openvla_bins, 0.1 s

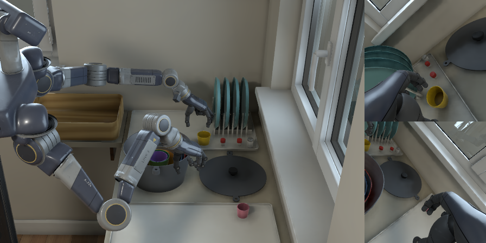R 20 157 1709, 0 86 51, 92 -20 34, 54, tips 15 12 124, 24 81 125, 6 81 125, -10 40 66, -22 39 59. L 67 10 2147, 1 86 51, -100 1 1, 68, tips 15 -5 125, 24 -88 125, 6 -88 125, -10 -40 66, -21 -39 60. Base. Camera 1206, 1 -86 -51

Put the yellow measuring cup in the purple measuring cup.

136 136 115 128 127 127 144 128 128 128 128 128 128 128 128 128 128 128 128 128 128 128 134 131 128 128 129 128 181 128 128 128 128 128 128 128 128 128 128 128 128 128 128 128 128 128 128
